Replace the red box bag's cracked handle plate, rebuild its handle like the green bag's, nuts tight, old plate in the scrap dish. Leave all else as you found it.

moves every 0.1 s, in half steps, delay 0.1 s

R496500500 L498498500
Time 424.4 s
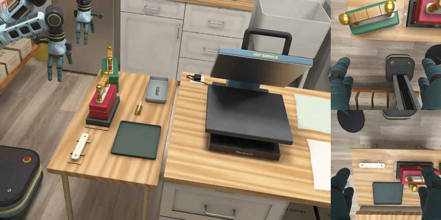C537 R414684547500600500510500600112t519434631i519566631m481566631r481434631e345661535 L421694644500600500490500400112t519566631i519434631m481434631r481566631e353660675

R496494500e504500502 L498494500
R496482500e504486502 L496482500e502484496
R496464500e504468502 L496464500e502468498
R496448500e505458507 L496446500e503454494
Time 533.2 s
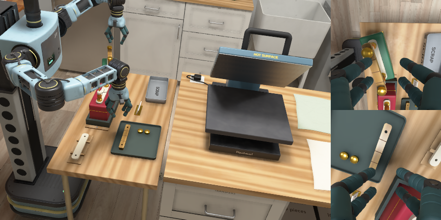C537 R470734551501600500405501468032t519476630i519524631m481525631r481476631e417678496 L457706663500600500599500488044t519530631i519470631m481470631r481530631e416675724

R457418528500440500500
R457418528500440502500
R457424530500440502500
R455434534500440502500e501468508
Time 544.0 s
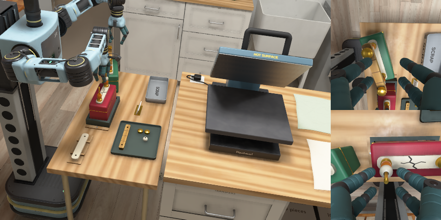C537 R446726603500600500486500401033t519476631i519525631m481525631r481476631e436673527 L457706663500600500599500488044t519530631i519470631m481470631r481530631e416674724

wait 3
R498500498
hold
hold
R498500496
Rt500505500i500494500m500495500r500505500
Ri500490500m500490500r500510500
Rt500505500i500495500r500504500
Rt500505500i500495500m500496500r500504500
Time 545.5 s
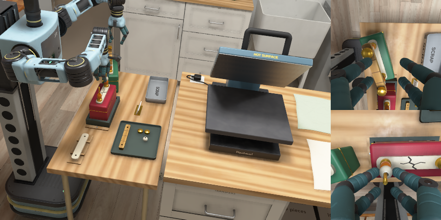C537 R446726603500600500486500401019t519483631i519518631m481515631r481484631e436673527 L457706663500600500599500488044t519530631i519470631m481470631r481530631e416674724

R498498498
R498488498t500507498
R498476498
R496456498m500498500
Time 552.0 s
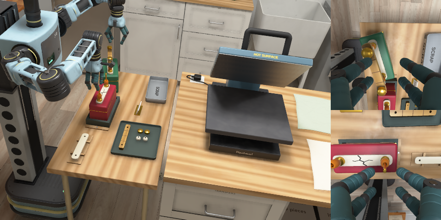C537 R442718573501600500487500401034t519475631i519525631m481524631r481475631e420670500 L457706663500600500599500488044t519530631i519470631m481470631r481530631e416674724

R496564500
R496548500
R496534500
R498520500
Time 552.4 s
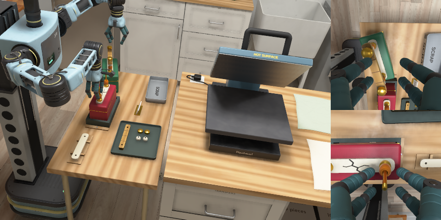C537 R442729573500600500487500401034t519475631i519525631m481524631r481475631e421676500 L457706663500600500599500488044t519530631i519470631m481470631r481530631e416674724

hold
hold
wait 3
R496498500t500506500i500494500m500495500r500506500
Rt500502500i500497500m500498500r500502500
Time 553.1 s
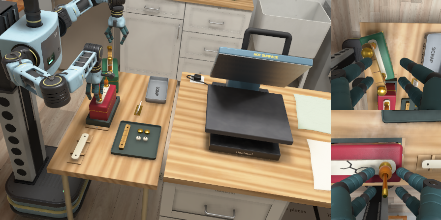C537 R442731573501600500487500401034t519475631i519525631m481524631r481475631e421677500 L457706663500600500599500488044t519530631i519470631m481470631r481530631e416674724

Rt500505499i500492498m500493499r500507499
Rt500505500i500494500m500496500r500505500
Rm500496500
Rt500504501i500497501m500496501r500504501
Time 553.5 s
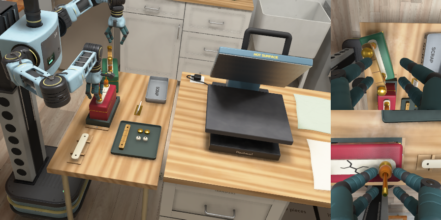C537 R442731573501600500487500401024t519479631i519519631m481520631r481480631e421677500 L457706663500600500599500488044t519530631i519470631m481470631r481530631e416674724

Rt499500500i500501500m500496500r500504500
Rt500502499i500497499m500499500r500502500
R498500500500502502500t500505498i500491497m500495498r500506498
Rt500508497i500487495m500491496r500509496
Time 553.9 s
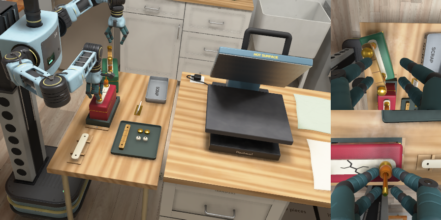C537 R442731573501600500487500401019t519482631i519518631m481516631r481485631e421677500 L457706663500600500599500488044t519530631i519470631m481470631r481530631e416674724

R498498500
R498490500t500509497i500488495r500506497
R498476498i500488496m500497499r500503499
R498454498
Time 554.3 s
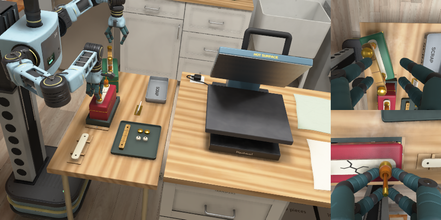C537 R442730573499600500486500401016t519483631i519516631m481508627r481493628e421677500 L457706663500600500599500488044t519530631i519470631m481470631r481530631e416674724

R498436498
R498424500
R498420498e495462506
R505426492
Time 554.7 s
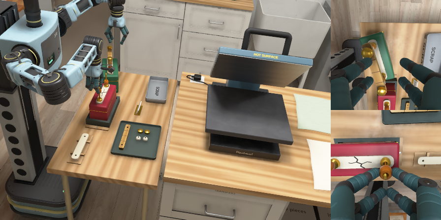C537 R442721573500600500486500401016t519484631i519516631m481508628r481493628e421673500 L457706663500600500599500488044t519530631i519470631m481470631r481530631e416674724

R516436483
R539454466
R561472447500498500500
R579498433
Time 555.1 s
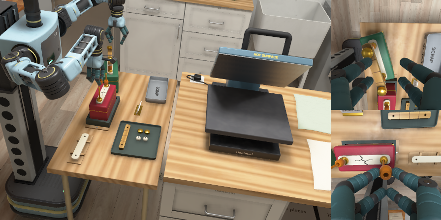C537 R445709571500600500486500401016t519484631i519516631m481508628r481493628e419668500 L456706663500600500599500488044t519530631i519470631m481470631r481530631e416675724

R587520426
R585548426
R581570427
R577582431
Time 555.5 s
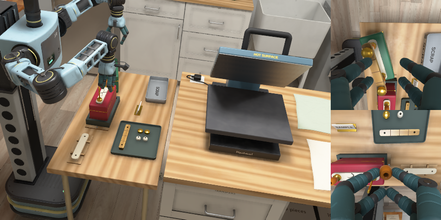C537 R460711559499600501487500401016t519484631i519516631m481508628r481493628e417672497 L457706663500600500599500488044t519530631i519470631m481470631r481530631e416675724

R577586433e499528494
R576588435e502530498
R576588435
R574588435498498496500
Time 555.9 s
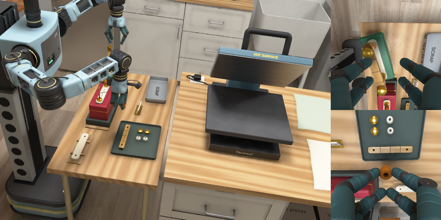C537 R474726548499600501487500401016t519484631i519516631m481508628r481493628e417677496 L457706663500600500599500488044t519530631i519470631m481470631r481530631e416675724

R574588435
R574588437
R572590438
R559594449
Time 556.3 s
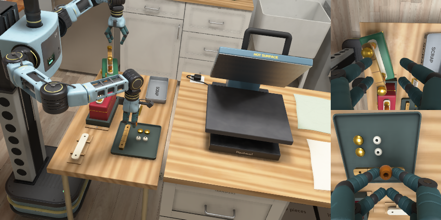C537 R485739538499600501488500401016t519484631i519516631m481508628r481493628e421684499 L457706663500600500599500488044t519530631i519470631m481470631r481530631e416675724

R542596462
R522586478
R509570489
R502550496
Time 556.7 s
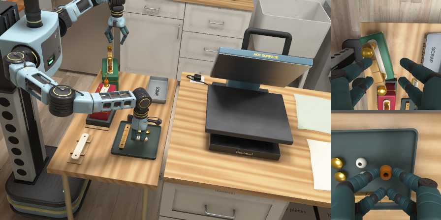C537 R496757529499600500488500401016t519484631i519516631m481508628r481493628e424690504 L457706663500600500599500488044t519530631i519470631m481470631r481530631e416675724

R498532500
R498518502
hold
hold
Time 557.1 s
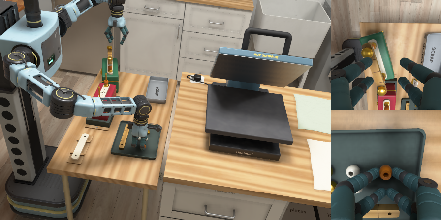C537 R496763529500600500488500401016t519484631i519516631m481508628r481493628e425693505 L457706663500600500599500488044t519530631i519470631m481470631r481530631e416675724

Rt500507498i499487495
hold
hold
Rt500504499i499493498m500499500r500501500
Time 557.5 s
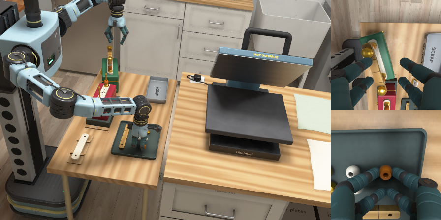C537 R496764529500600500488500401016t519484631i519516631m481508628r481493628e425693505 L457706663500600500599500488044t519530631i519470631m481470631r481530631e416675724

Rt500501500i500501500m500499500r500499500
Rt500498500i500503500m500502500r500498500
Rt500496500i500504500m500505500r500496500
Rt500491500i500508500m500512502r500488502
Rt500493500i500507500m500513502r500487502
Rt500496500i500505500m500511503r500488503
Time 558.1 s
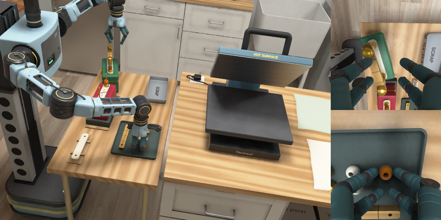C537 R496764529500600500488500401023t519481631i519519631m481510628r481490628e425693505 L457706663500600500599500488044t519530631i519470631m481470631r481530631e416675724

Rm500508502r500492502
Rr500495501
hold
R498492498r500498500
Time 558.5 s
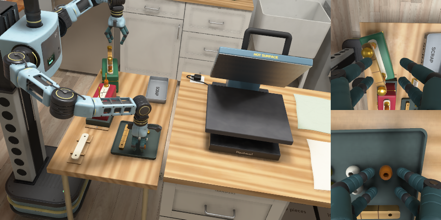C537 R496764529500600500488500401034t519475631i519525631m481523631r481477631e425693505 L457706663500600500599500488044t519530631i519470631m481470631r481530631e416675724

R498482498m500501500
R496462502
R494438503
R486422519
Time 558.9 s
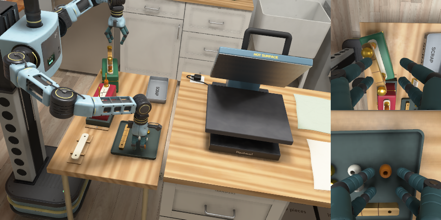C537 R496762529500600500488500401034t519475631i519525631m481524631r481475631e425692504 L457706663500600500599500488044t519530631i519470631m481470631r481530631e416675724

R476418542
R464422567
R454426584
R447428595e505466507
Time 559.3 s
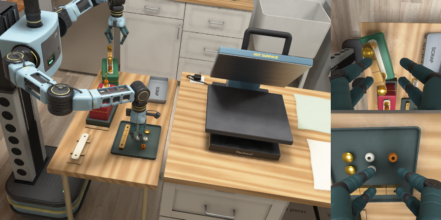C537 R493748535501600500488500401034t519475631i519525631m481525631r481475631e423687502 L457706663500600500599500488044t519530631i519470631m481470631r481530631e416675724

R444428599e513466515
R442430601e514466519
R444430601
R444430601502502502500
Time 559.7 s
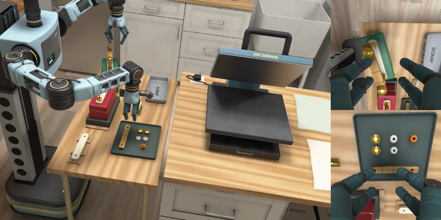C537 R484735552501600499488500401034t519475631i519525631m481525631r481475631e424681503 L457706663500600500599500488044t519530631i519470631m481470631r481530631e416674724

R444430601
R442430601
R442430601
R440434601
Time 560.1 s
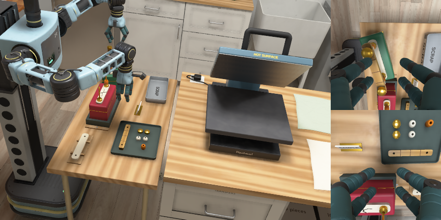C537 R476725567501600500487500401034t519475631i519525631m481525631r481475631e428676509 L457706663500600500599500488044t519530631i519470631m481470631r481530631e416674724

R436440600
R425450597i500499500
R413466592
R408482584
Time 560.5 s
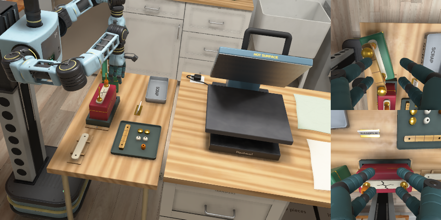C537 R464713587501600500487500401034t519475631i519525631m481525631r481475631e432670519 L457706663500600500599500488044t519530631i519470631m481470631r481530631e416674724

R411494572
R427510555
R448528537
R468548519e507512513
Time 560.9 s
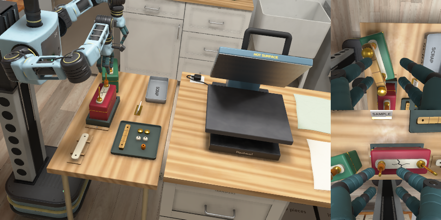C537 R450711600501600499487500401033t519475631i519525631m481525631r481475631e434667526 L457706663500600500599500488044t519530631i519470631m481470631r481530631e416674724

R485568507
R494576499
R496574498
R496560498
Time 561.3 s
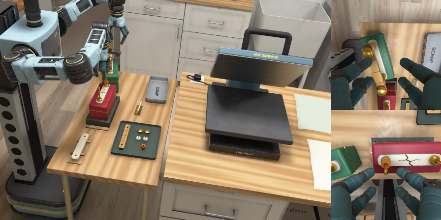C537 R446720603500600500487500401033t519475631i519525631m481525631r481475631e435670528 L457706663500600500599500488044t519530631i519470631m481470631r481530631e416674724

R496544498
R498528498
R498514498500502500500
hold
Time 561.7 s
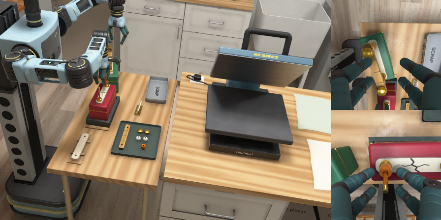C537 R446730603500600500487500401033t519475631i519525631m481525631r481475631e436675527 L457706663500600500599500488044t519530631i519470631m481470631r481530631e416674724

hold
hold
hold
R498498500t500506500i500494500m500494500r500506500
Rt500502500i500498500m500498500r500502500
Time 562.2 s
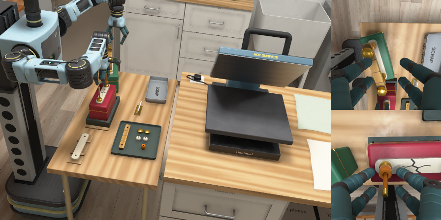C537 R446731603500600500486500401033t519475631i519525631m481525631r481475631e436675527 L457706663500600500599500488044t519530631i519470631m481470631r481530631e416674724

Rt500505498i500492498m500493498r500507498
Rt500505500i500495500m500495500r500505500
Rt500504500
R498500498t500503501i500497501m500497501
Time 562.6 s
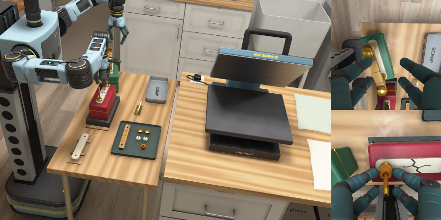C537 R446731603500600500486500401020t519482631i519518631m481518630r481482630e436675527 L457706663500600500599500488044t519530631i519470631m481470631r481530631e416674724

Rt500499500i500501500m500496500r500504500
Rt500502499i500497498m500498499r500502499
Rt500505498i500491497m500494498r500507498
Rt500508498i500488496m500491497r500509497
R498496498t500507498m500492497r500508497
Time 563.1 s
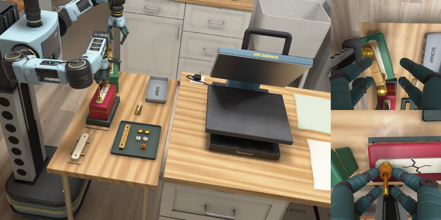C537 R446731603500600500486500401019t519482631i519517631m481515630r481485630e436675527 L457706663500600500599500488044t519530631i519470631m481470631r481530631e416674724

R498488498t500508498m500494498r500506498
R498474500i500489497r500503499
R498454500
R498436498i500488496
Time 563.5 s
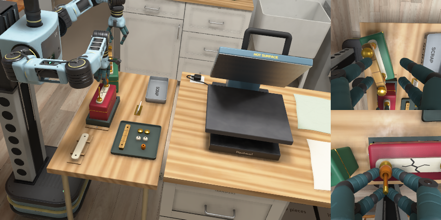C537 R446729603500600500486500401016t519484631i519516631m481507628r481493628e436674527 L457706663500600500599500488044t519530631i519470631m481470631r481530631e416674724

R496422498
R498420496
R505428490
R514444481
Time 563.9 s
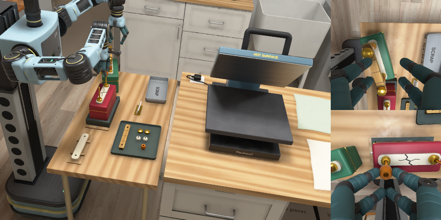C537 R446719603500600500486500401016t519484631i519516631m481507628r481493628e435669528 L457706663500600500599500488044t519530631i519470631m481470631r481530631e416674724

R534464459
R554484439
R570498420500498500500
R579508407
